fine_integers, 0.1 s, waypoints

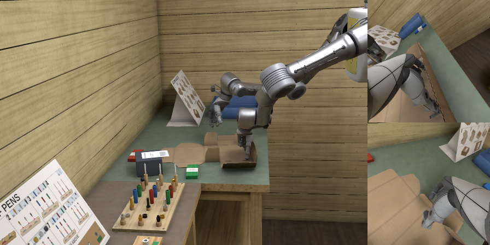R 713 -144 107, 5 41 -91, 51 -79 -33, 22, tips 15 24 122, 17 78 123, 7 47 80, -11 44 71. L 553 -29 14, 1 -1 -100, -14 99 -1, 72, tips 9 9 133, 16 -112 134, 6 -47 80, -11 -43 72. Base. Camera 500 1900 720, 17 -95 -27, -99 -16 -5
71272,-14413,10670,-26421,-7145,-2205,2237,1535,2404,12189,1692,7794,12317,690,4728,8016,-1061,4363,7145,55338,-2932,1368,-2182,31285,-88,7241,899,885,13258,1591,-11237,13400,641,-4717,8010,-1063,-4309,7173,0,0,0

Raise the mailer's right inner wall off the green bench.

71311,-14276,10519,-26337,-7122,-2249,2201,1547,2393,12192,1669,7823,12308,688,4734,8017,-1060,4369,7145,55253,-2545,576,-2246,31339,69,5787,946,564,13342,1629,-9805,13746,642,-4716,8018,-1064,-4308,7181,-9,-68,2
